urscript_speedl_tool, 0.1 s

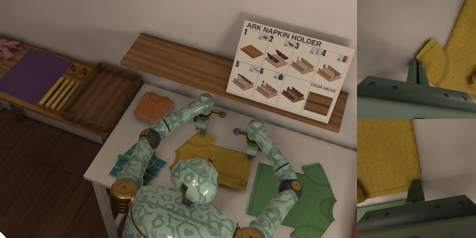R 335 1634 1085, 1 100 1, 30 -1 96, 0. L 126 1634 1227, 2 100 0, -30 0 -95, 3. Base. Camera 1648, 0 78 62, 100 -1 0

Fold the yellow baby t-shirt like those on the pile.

speedl(in_tool([0.003, -0.016, -0.030, -0.27, 0.06, 0.00]), a=5) # right
rq_move(255) # right
speedl(in_tool([0.002, 0.022, -0.041, 0.30, 0.02, 0.00]), a=5) # left
rq_move(254) # left
set_base([0.000, 0.000, 0.00])
